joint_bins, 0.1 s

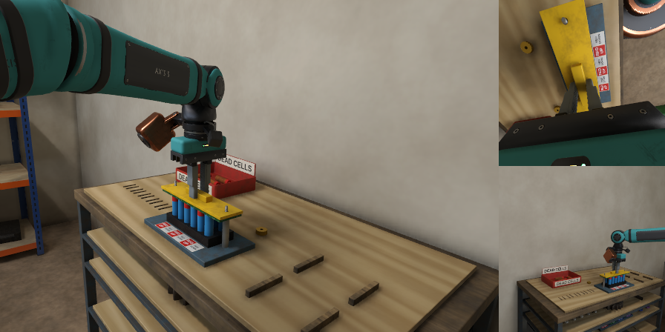R joints 8 -11 109 0 82 -60, 541 -70 115, 0 0 -100, -79 62 0, 17. Base. Camera -169 -297 377, 95 16 -26, 18 -98 5

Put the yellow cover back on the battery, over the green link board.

128 128 128 128 128 128 19 128 128 128
